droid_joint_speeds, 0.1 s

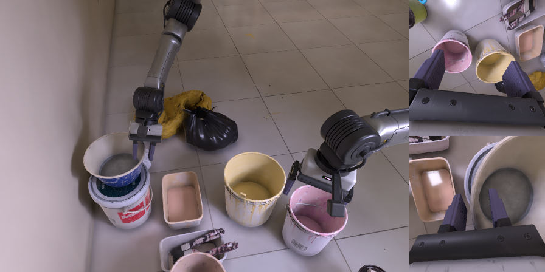R joints 25 17 -58 62 -144 30 -33, 520 -74 272, 44 40 -80, 87 -40 28, 38. L joints -21 34 0 121 31 -87 -131, 298 362 419, 13 -3 -99, 53 -84 10, 94. Torso joints 32. Base. Camera 681 520 953, -39 -58 -71, -83 55 0

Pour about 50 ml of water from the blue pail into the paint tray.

[0.00, -0.01, 0.00, -0.01, 0.00, -0.01, 0.00, 0.60, 0.00, 0.01, 0.01, 0.00, 0.01, 0.00, -0.01, 0.00, 0.000, 0.000, 0.000, 0.00]
